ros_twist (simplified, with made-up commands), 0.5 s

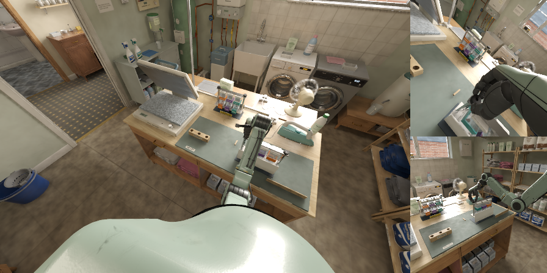R 722 125 257, 0 1 -100, 95 30 0, 21, tips 19 35 149, 31 75 150, 8 75 150, -13 50 70. Base. Camera 95 41 944, 54 33 -78, 53 -85 0

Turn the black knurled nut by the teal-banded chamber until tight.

twist: {linear: {x: -0.001, y: 0.000, z: 0.000}, angular: {x: -0.01, y: 0.01, z: -1.44}}
gripper: {position: 0.006}
thumb: {thumb_x: 0.000, thumb_y: 0.000, thumb_z: 0.000}
index: {index_x: 0.000, index_y: 0.000, index_z: 0.000}
middle: {middle_x: -0.001, middle_y: -0.002, middle_z: 0.000}
ring: {ring_x: -0.002, ring_y: 0.003, ring_z: -0.004}
cmd_vel: {linear: {x: 0.000, y: 0.000}, angular: {z: 0.000}}
